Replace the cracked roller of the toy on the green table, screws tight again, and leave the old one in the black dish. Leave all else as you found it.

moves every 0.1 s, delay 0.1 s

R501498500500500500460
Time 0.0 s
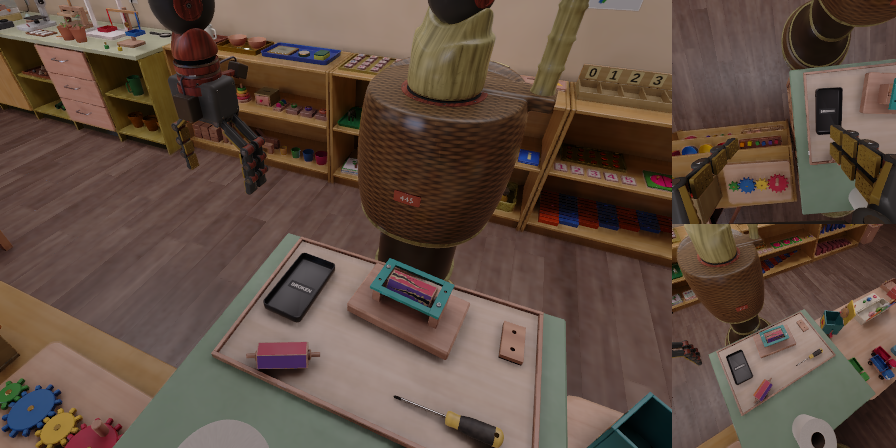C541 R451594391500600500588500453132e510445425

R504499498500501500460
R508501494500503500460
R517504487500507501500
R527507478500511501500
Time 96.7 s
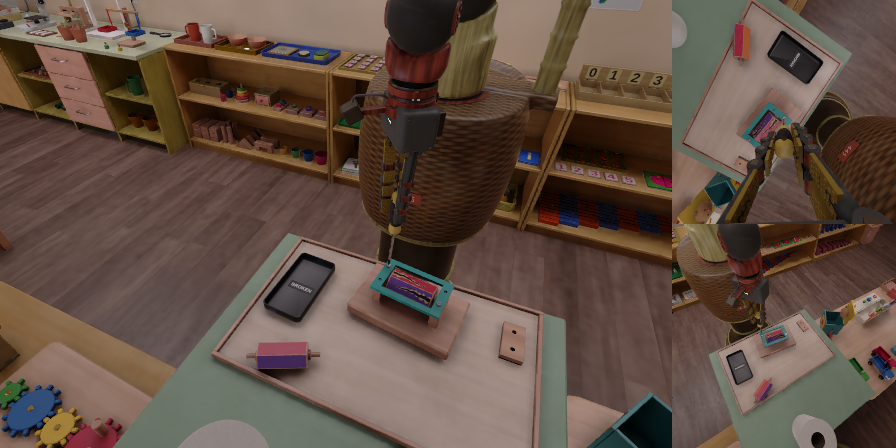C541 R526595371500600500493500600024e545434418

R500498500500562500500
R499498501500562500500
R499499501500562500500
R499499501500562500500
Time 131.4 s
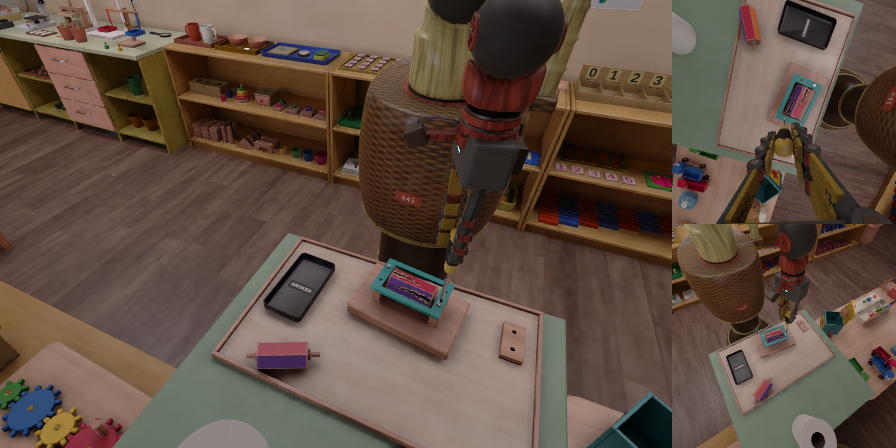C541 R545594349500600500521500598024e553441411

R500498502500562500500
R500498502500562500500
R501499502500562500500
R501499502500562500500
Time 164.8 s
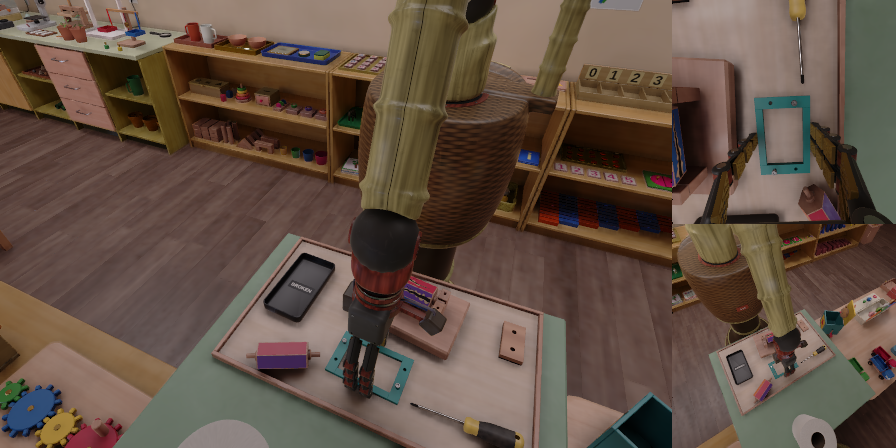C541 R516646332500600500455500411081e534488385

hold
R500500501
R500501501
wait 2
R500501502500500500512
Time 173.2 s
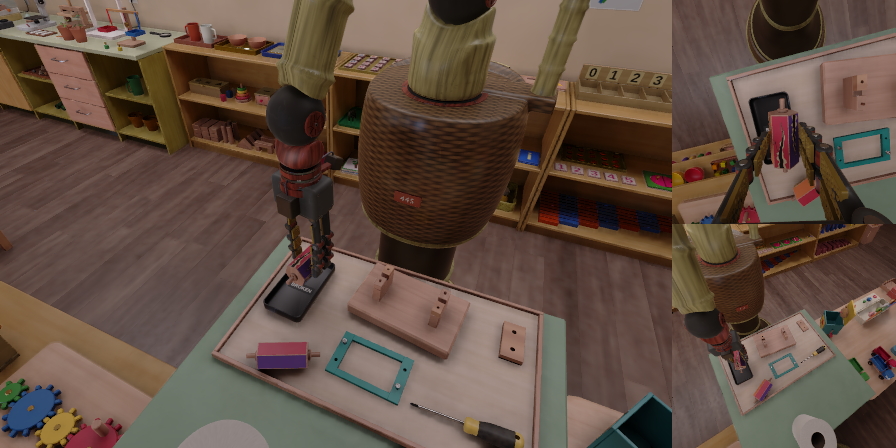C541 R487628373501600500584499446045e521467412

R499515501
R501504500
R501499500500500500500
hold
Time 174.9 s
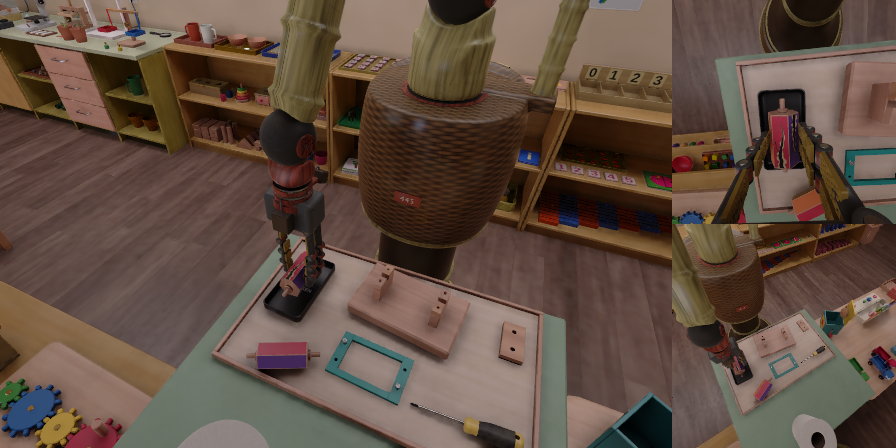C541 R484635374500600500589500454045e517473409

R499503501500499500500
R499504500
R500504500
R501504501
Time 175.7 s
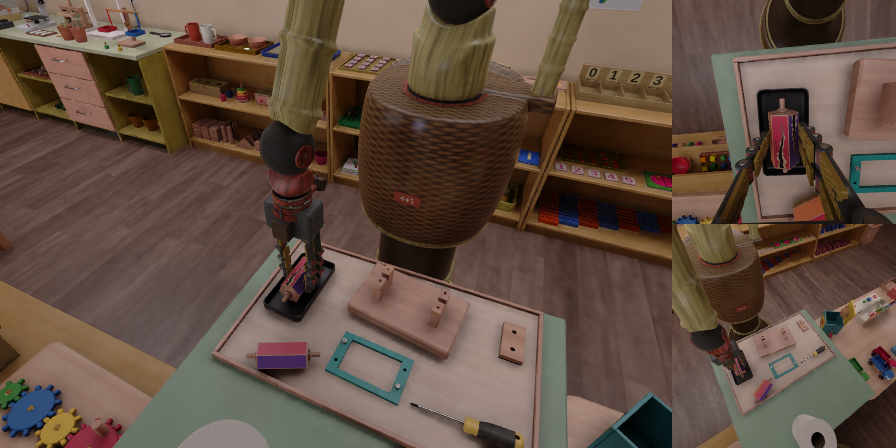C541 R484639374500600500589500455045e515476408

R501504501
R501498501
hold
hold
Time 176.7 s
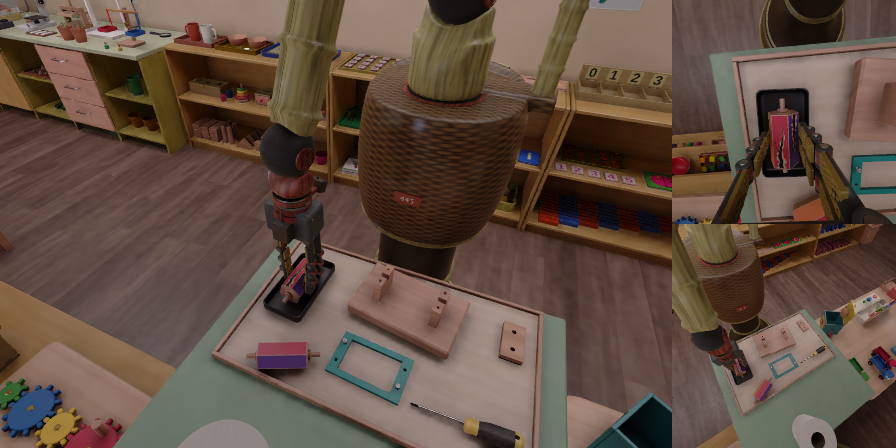C541 R484640374500600500589500455045e515477407

hold
R501499501
hold
hold
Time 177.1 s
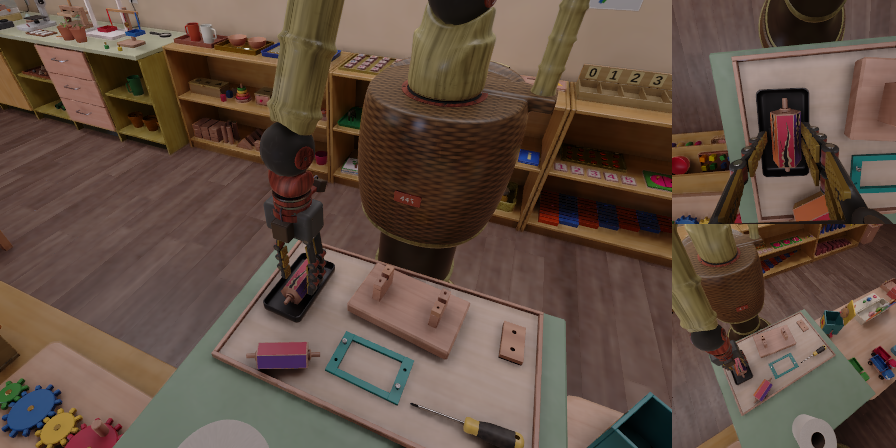C541 R484640374500600500589500455055e515476408

hold
hold
hold
R501491501
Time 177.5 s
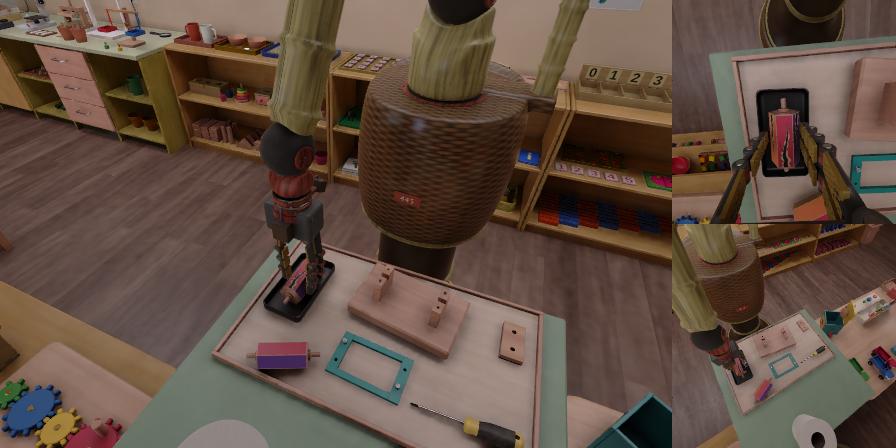C541 R484640374500600500589500455051e515477407

R501482500500501500500
R499472494500505501500
R498468486500510500517
R497476470500522500500
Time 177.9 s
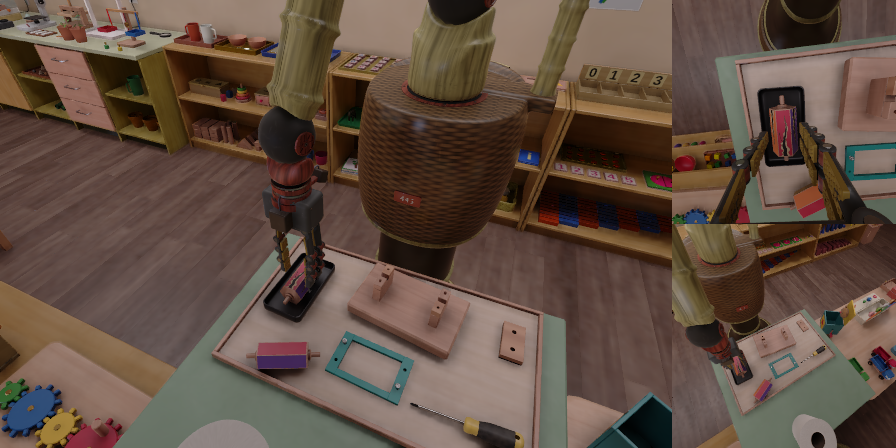C541 R483632372499600499587500451051e517472409

R495489454500535500500
R494497444501542499500
R493498442500543499500
R494497446499541500500
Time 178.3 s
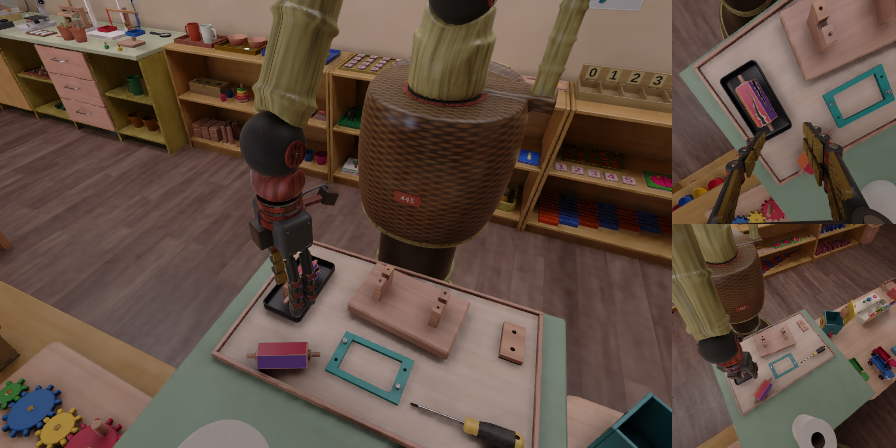C541 R481628353500600501553501415065e518472402

R495497454499537500500
R497497467499527500500
R498498480499516500500
R499498492499508500500
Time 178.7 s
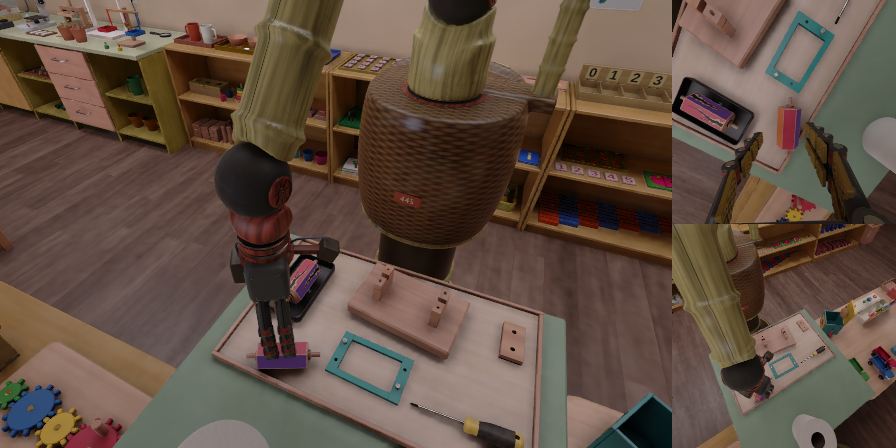C541 R480628335500600501509501400068e517478392

hold
hold
hold
hold
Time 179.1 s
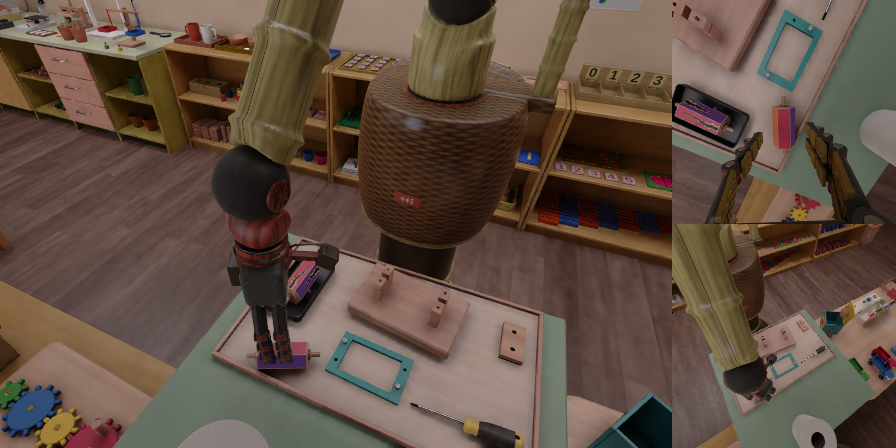C541 R479627334500600500505500400068e517478391

hold
hold
hold
R500499502
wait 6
R501508500499501501500
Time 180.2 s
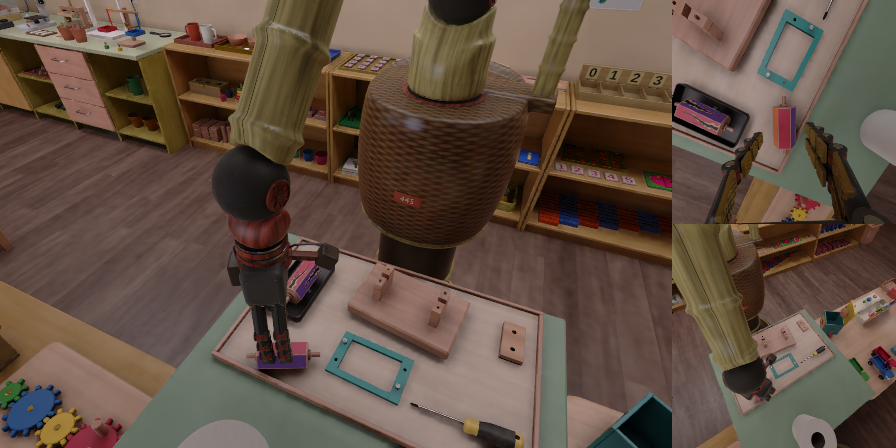C541 R479628334500600500505500400068e517478391

R501518500499502501500
R501526502500502500500
R500526501
R500522501
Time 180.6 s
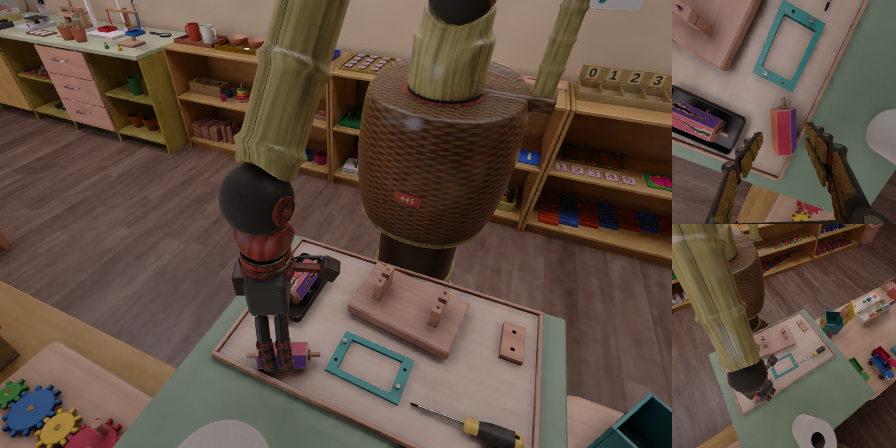C541 R479634334500600500503500400068e516483388

R501515501
R500507501
hold
R500498501
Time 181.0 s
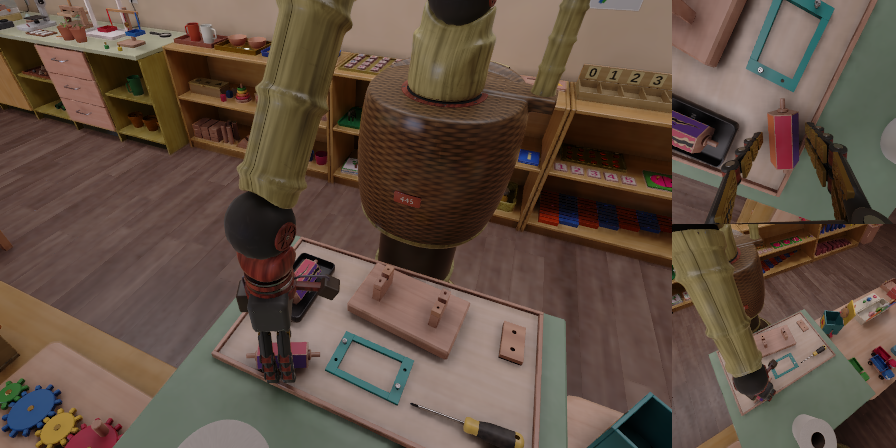C541 R479642334500600500502500400068e514488386

R501498501500500500471
hold
hold
hold
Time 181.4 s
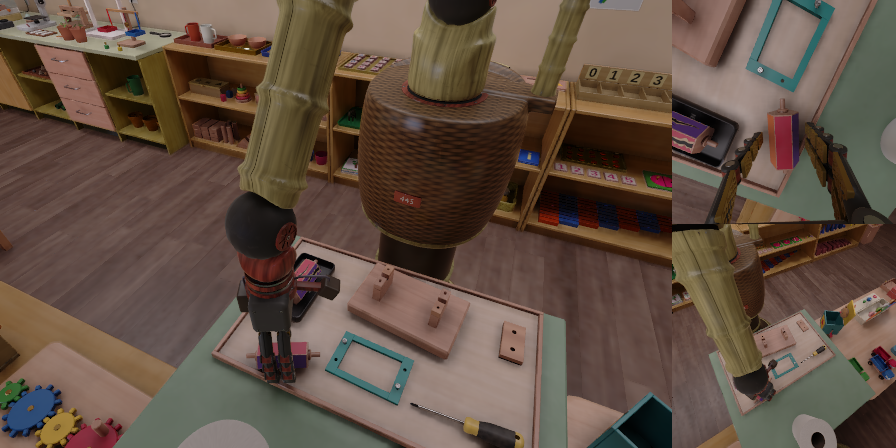C541 R480642334500600500502500400067e514488386

hold
hold
hold
hold
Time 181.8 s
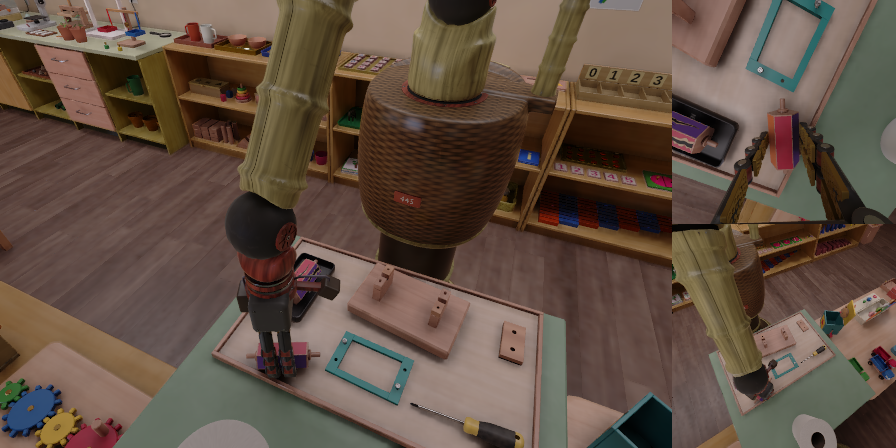C541 R480642334500600500502500400047e514488386

hold
hold
R500498501500500500490
hold
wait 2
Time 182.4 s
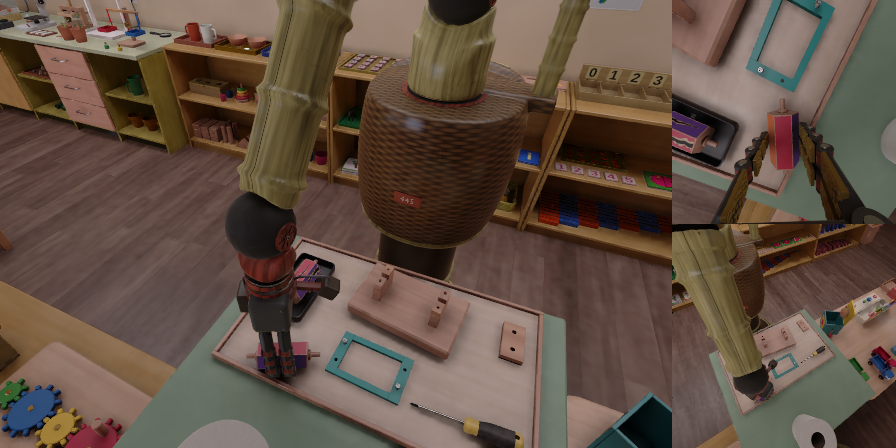C541 R479642334500600500502500400046e514488386

hold
hold
R500488501e503497503
R503477503500501500500
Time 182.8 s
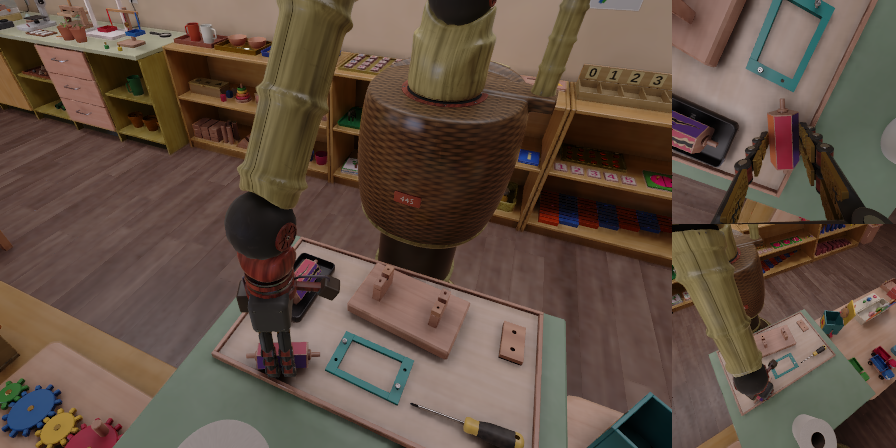C541 R479642334500600500502500400046e514488386

R515469508500505500500
R530468514500509500500
R541469519500511500500
R546472521500513500500
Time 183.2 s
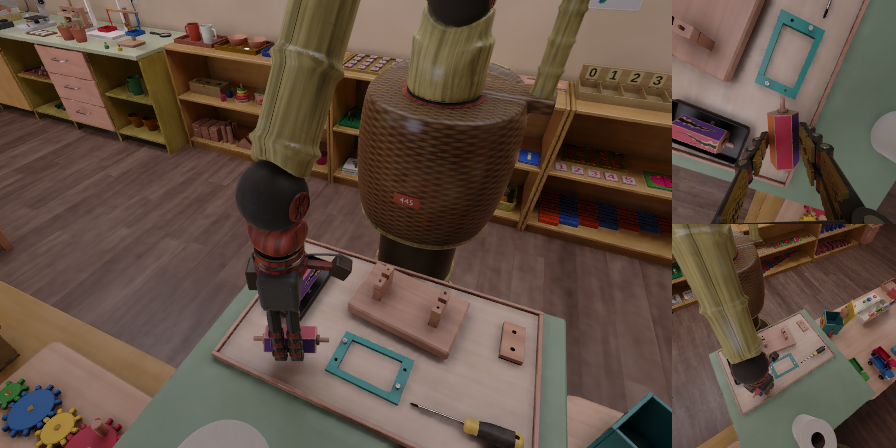C541 R485632337499600499496499400046e520479391

R548476522500514499500
R549481523501514499500
R550486524501515499500
R551491525501515499500
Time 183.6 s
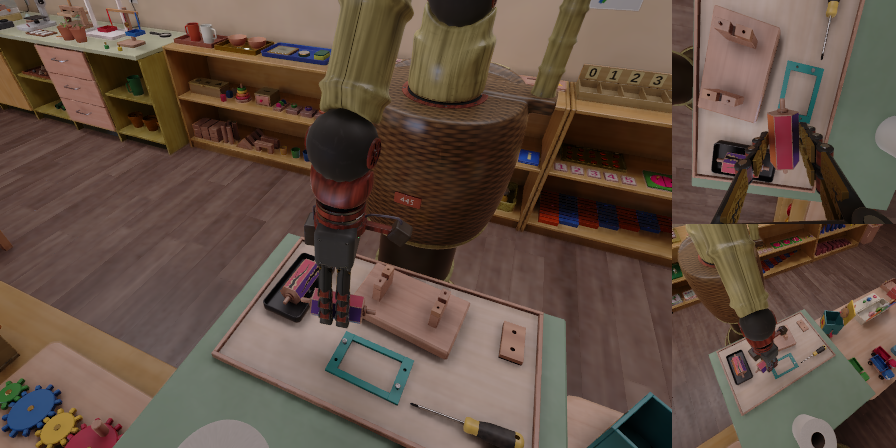C541 R505622346498600499477499403046e533466400

R552494525500515498500
R551496524500515498500
R545502522500513499500
R535509517500510499500
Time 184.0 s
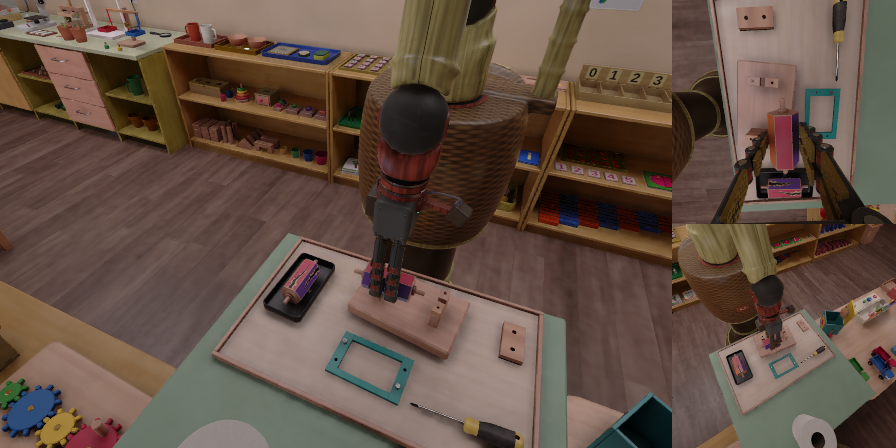C541 R526619356499600499456499410046e544460407

R520517510500506499500
R507520504
R500513501
R499503501500500499500
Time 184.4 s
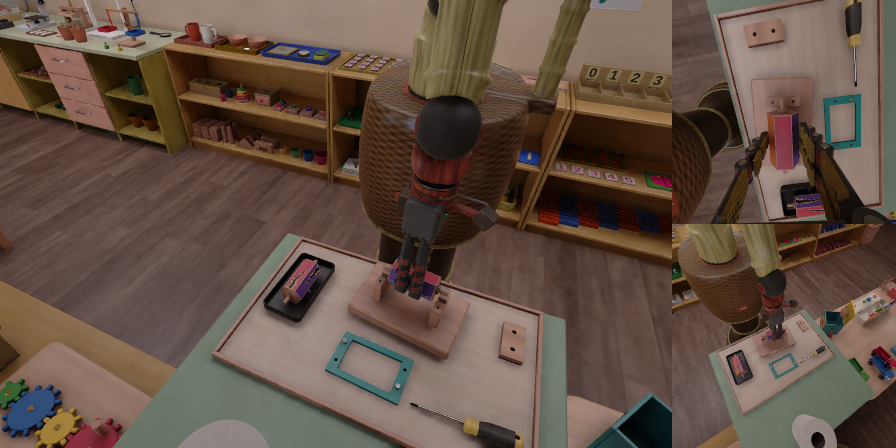C541 R536626360499600500448499415046e547463405

hold
hold
hold
R500499501
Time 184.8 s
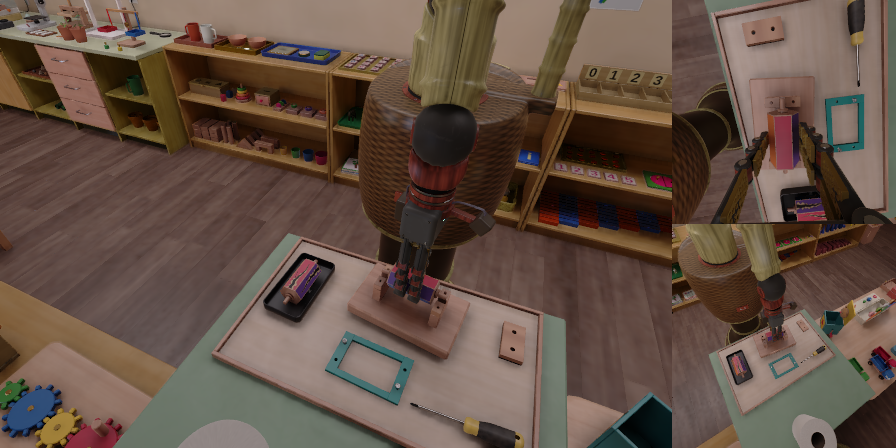C541 R536627360500600500447500415046e547463405

hold
hold
hold
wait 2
R500500501500499500500
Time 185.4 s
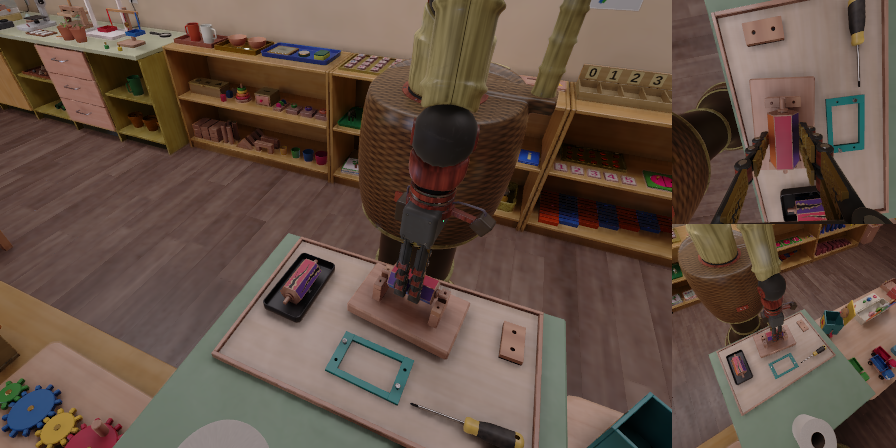C541 R536627360500600500448500415046e547463404

R500502502
R500504502
R499504501
R499503500
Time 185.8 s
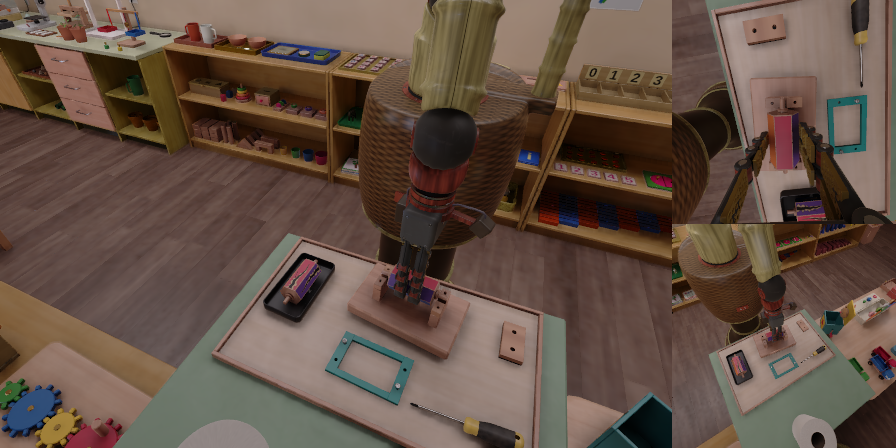C541 R536628360500600500448500414046e547464404

R499503501
R500504501
R500504501
R500504501
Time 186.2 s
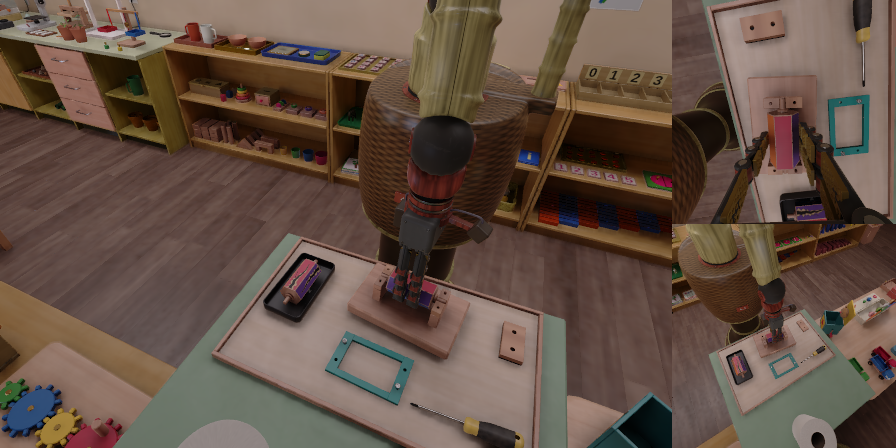C541 R536631360500600500448500415046e546466402

R500504502
R500498501
hold
hold
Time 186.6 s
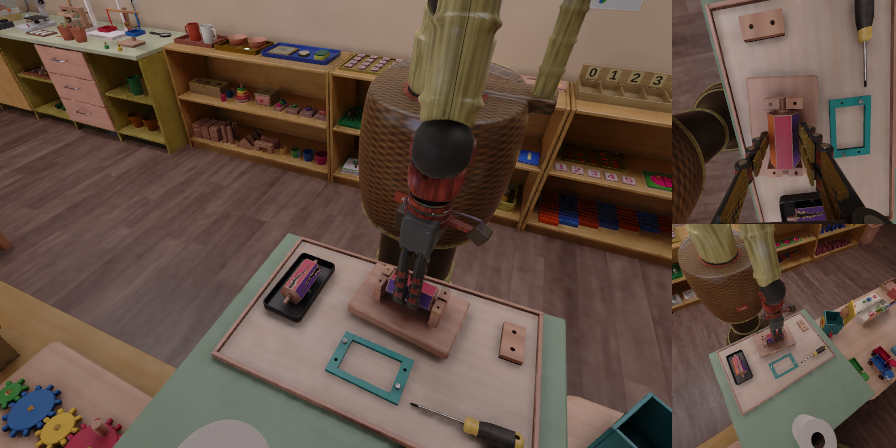C541 R536631360500600500448500415046e546467401

hold
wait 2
R500498502500500500517
hold
hold
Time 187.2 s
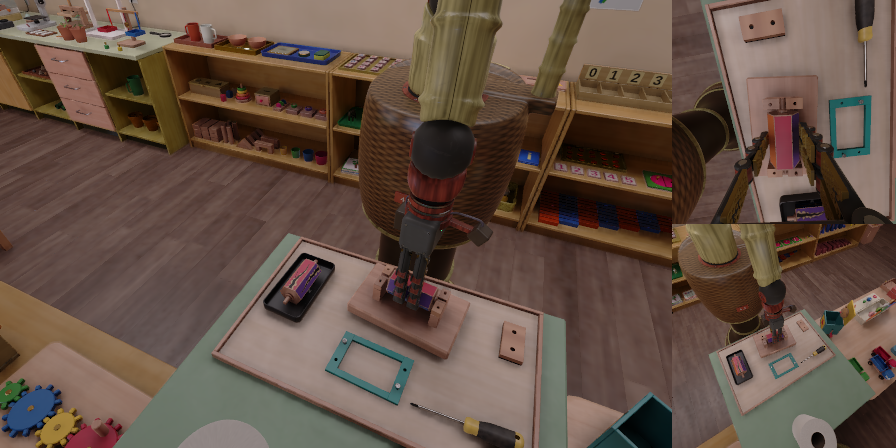C541 R536631360500600500448500415046e546467401

hold
hold
hold
R499499501
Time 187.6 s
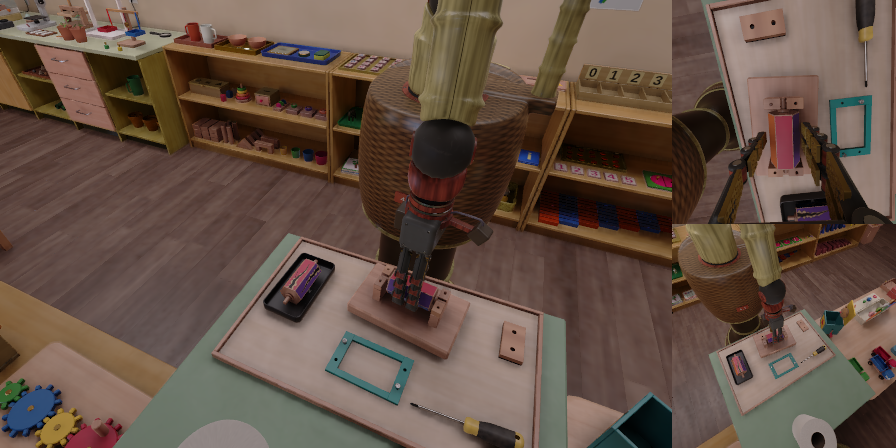C541 R536631360500600500448500414060e546466402

hold
hold
hold
R500489501
R499480500
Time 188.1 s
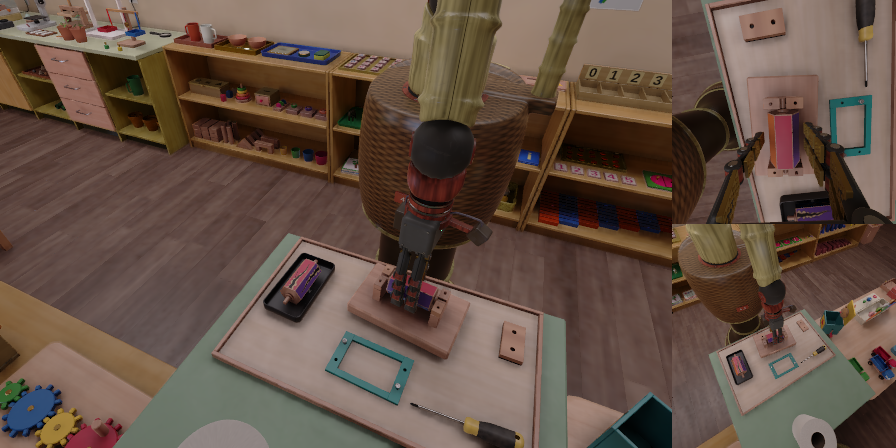C541 R536632360500600500448500414063e546467402

R494473493
R488474484500499500533
R477486469500497500500
R468502456500496500500
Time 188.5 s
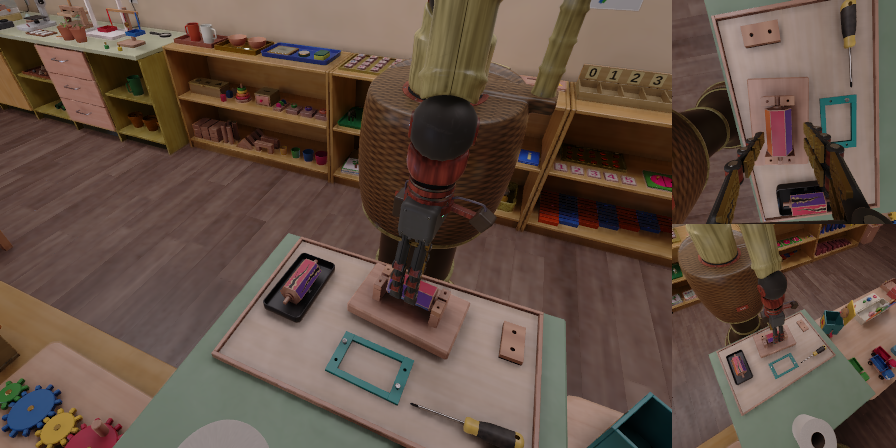C541 R534622357500600499449499414063e546461405

R464515452500496500500
R467520455500497500500
R475523467500498500500
R484523479499498501500
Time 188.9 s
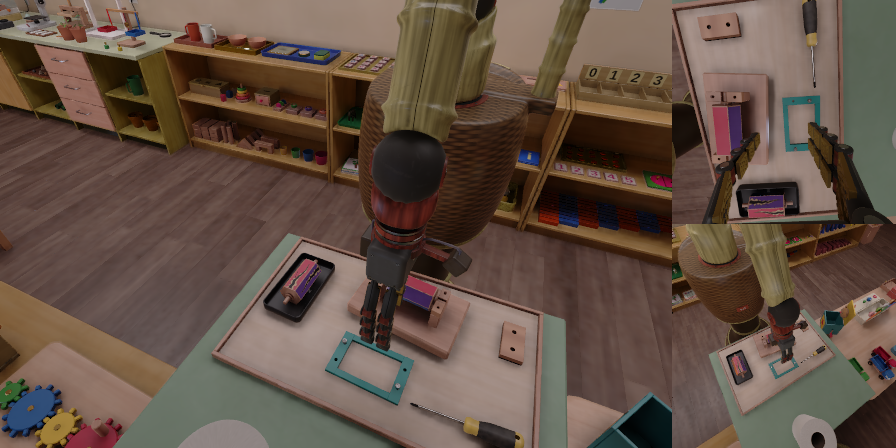C541 R520627338501600501453501412081e538470392

R493515492
R498504498
hold
hold
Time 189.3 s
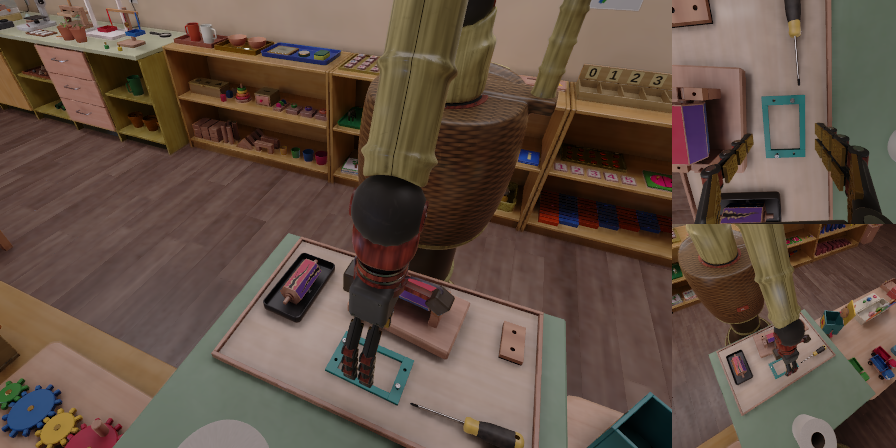C541 R516634332500600501455501411096e535477386

hold
hold
hold
hold
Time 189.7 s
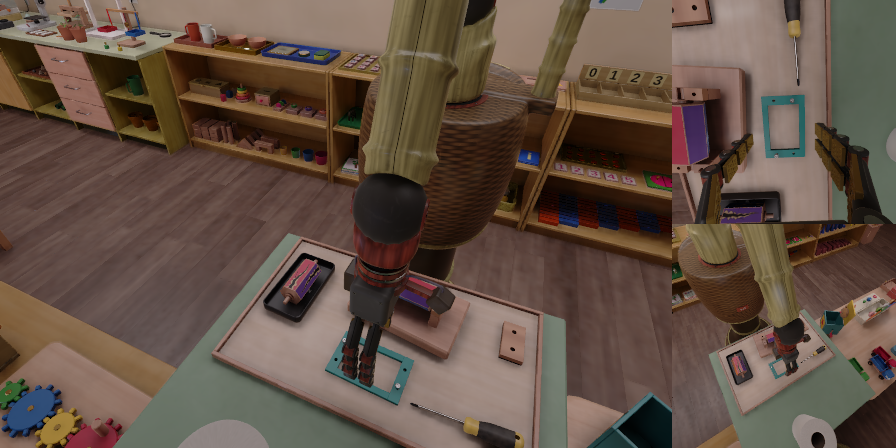C541 R516634332500600500455500411096e535477386

R500506501
R499515501
R500521501
R500522501
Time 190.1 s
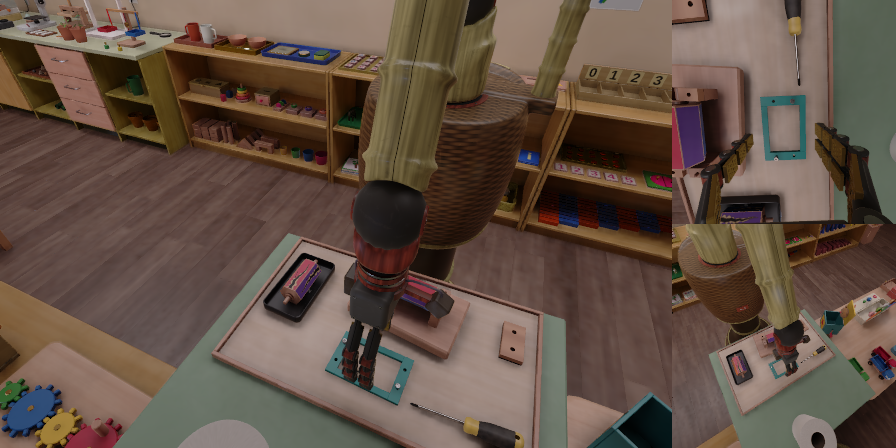C541 R516637332500600500455500411096e535479385

R500518502
R499513502
hold
R500500501
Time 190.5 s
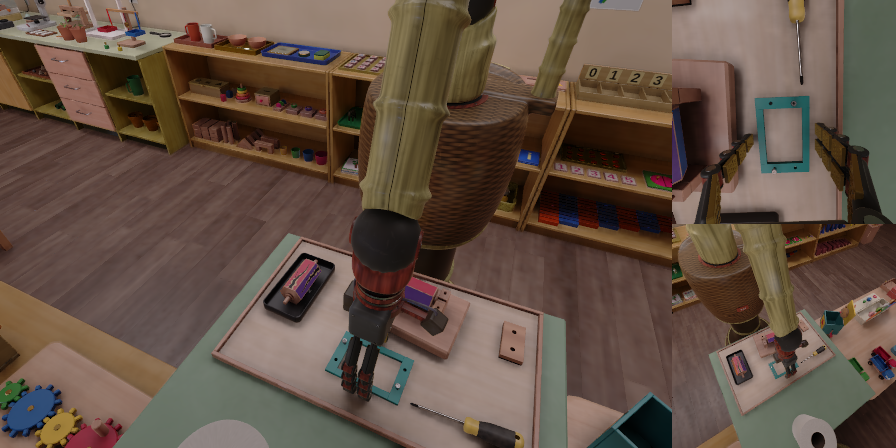C541 R516645332500600500455500411096e533485381

R500498500
R500499501499501499476
hold
R499498501500500500500
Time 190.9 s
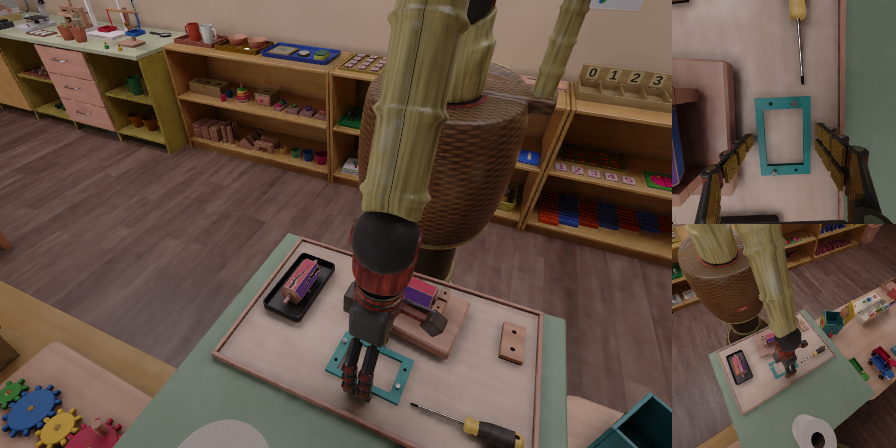C541 R516646332500600500455500411096e533486381

R500498501
hold
hold
hold
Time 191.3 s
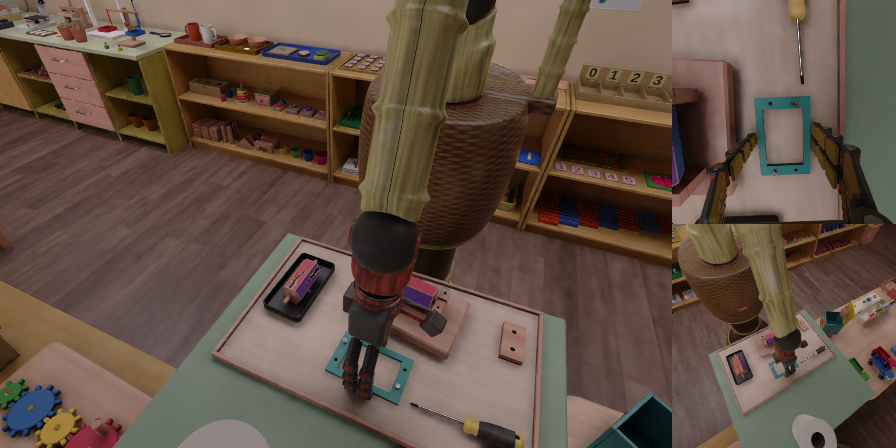C541 R516646332500600500455500411082e533486381

hold
hold
hold
hold
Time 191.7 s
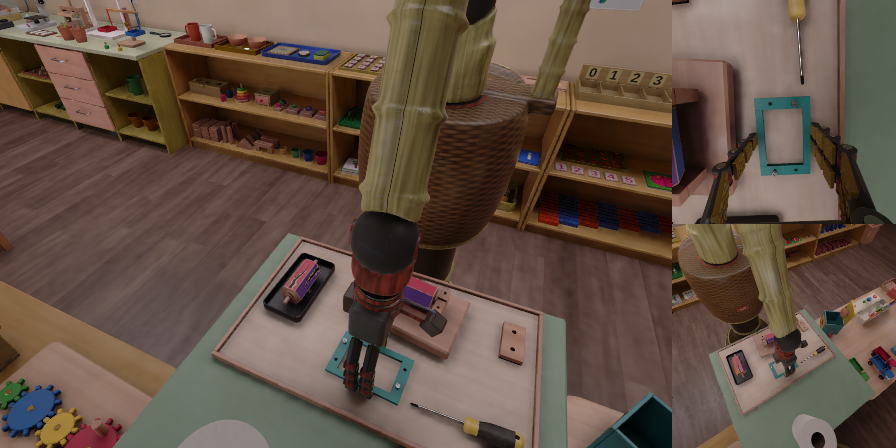C541 R516646332500600500455500411082e533486381

hold
R500488501
R501475503
R507461508500501500500
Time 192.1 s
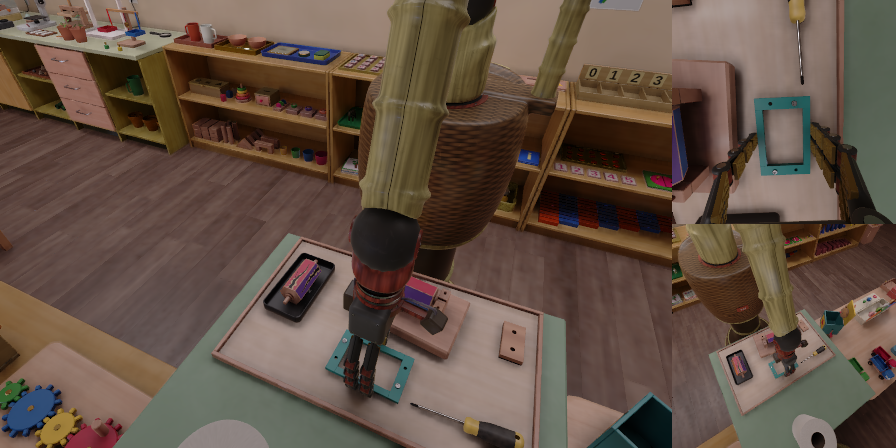C541 R516643331500600500455500411081e533485382

R514455516e514469524
R521454522500502500500
R526458526500503499500
R531466532501503499500
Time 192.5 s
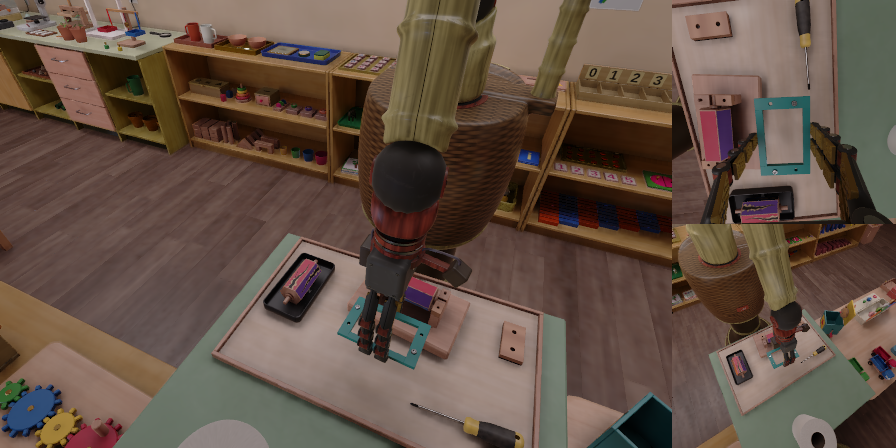C541 R523626338499600498452498412081e539471393

R534474535502503499500
R534481535502503499500
R531485530501503499500
R522489522
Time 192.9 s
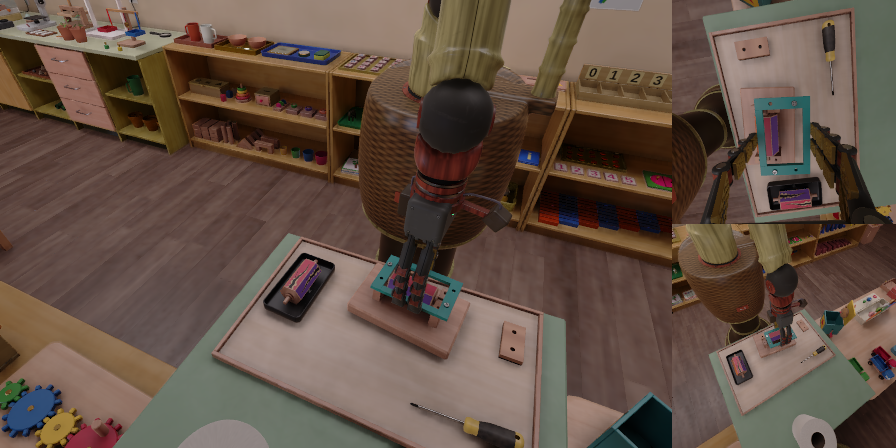C541 R536616352499600499448499414081e548459406

R513493514
R506496507
R502498503
hold
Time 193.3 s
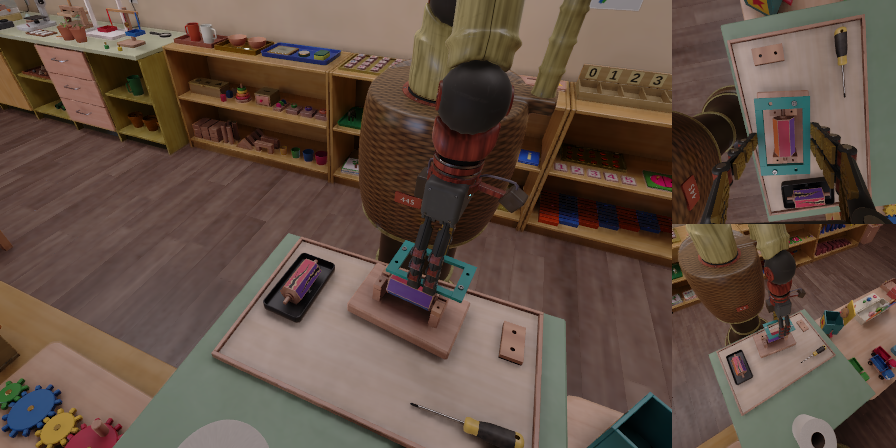C541 R541614357500600500448500415081e551455411

hold
hold
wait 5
R496503503
R492508505
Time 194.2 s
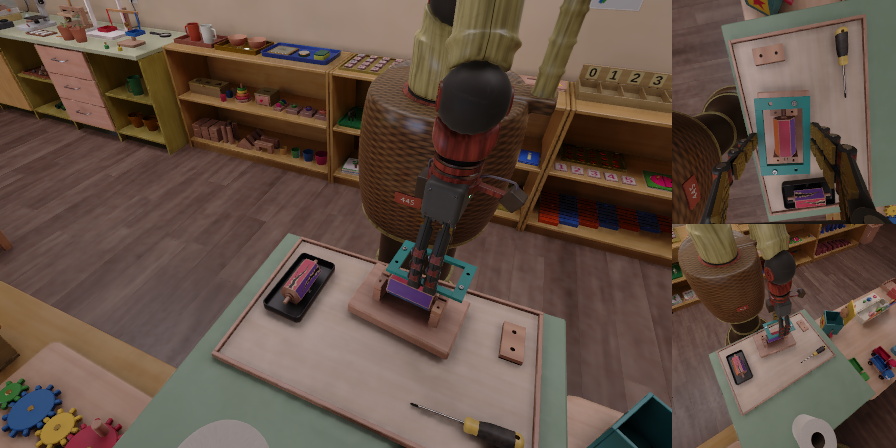C541 R541614357500600500448500415081e551455411

R488515508500501500500
R486519509
R490522508
R495521504
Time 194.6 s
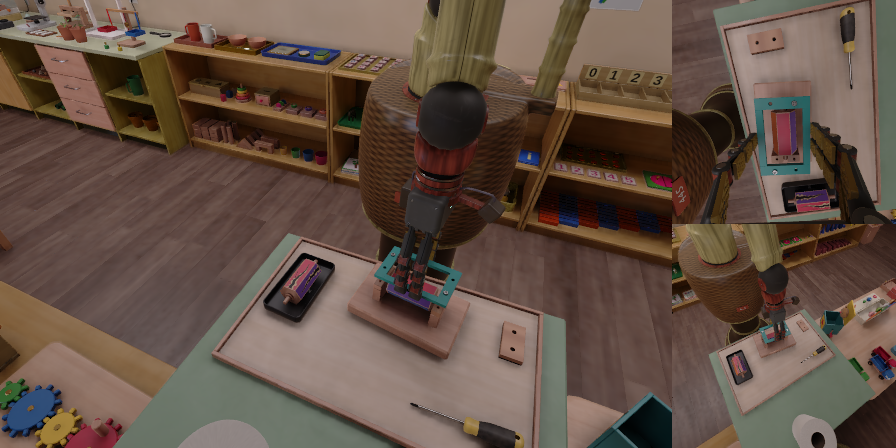C541 R536621360501600500447501415081e548459408

R499516502
R500509501
R500504501
R499502502
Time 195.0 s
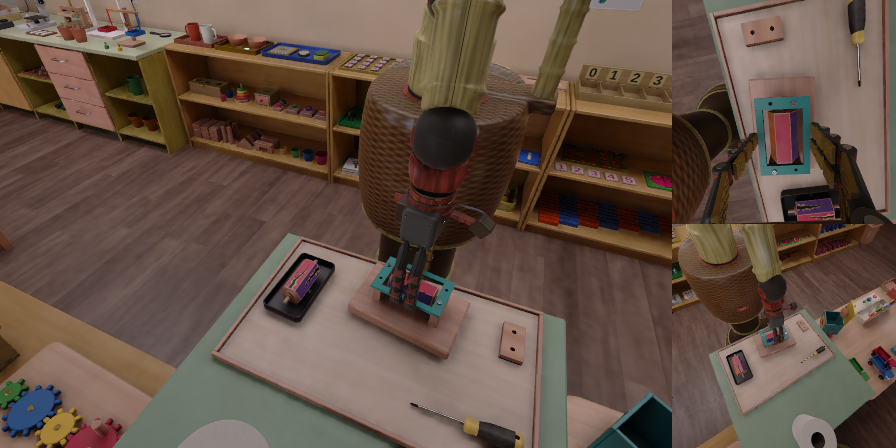C541 R536628360500600500447500415081e547464404

R499501502
R498499502
hold
hold
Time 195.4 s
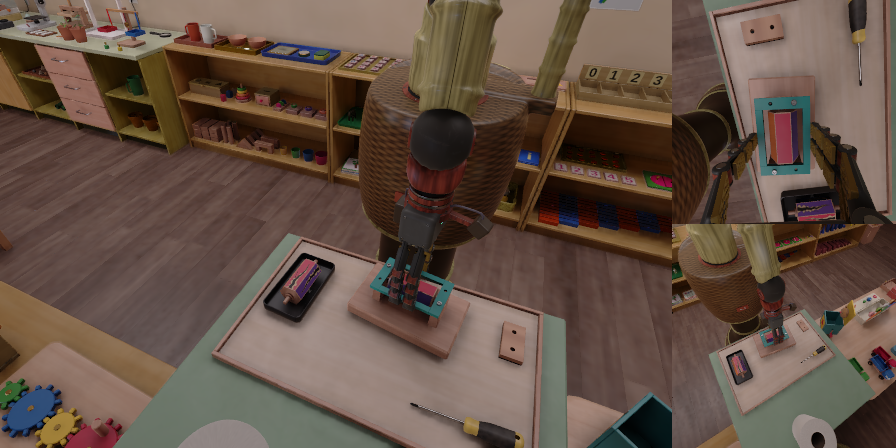C541 R536628360501600500447500415081e546464403

R501499501
R502499500
hold
hold
R500500501
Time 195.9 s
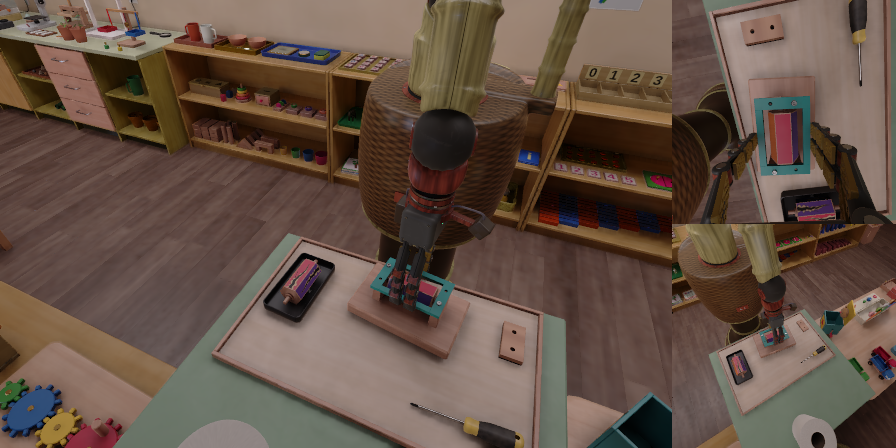C541 R536628360500600500447500415081e546464403

R500501501
hold
hold
R500499501
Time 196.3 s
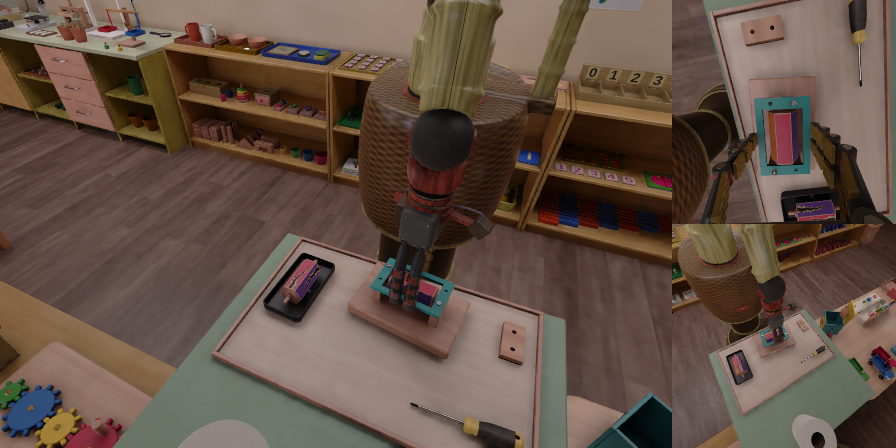C541 R536628360501600500447500415081e546464403

hold
R501498500
hold
R501499500
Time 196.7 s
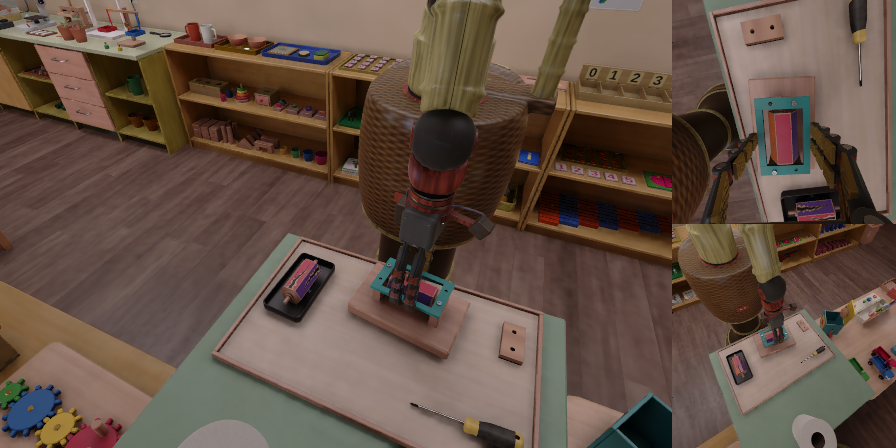C541 R536628360500600500447500415081e546464403

hold
R500501501
hold
R500501501
hold
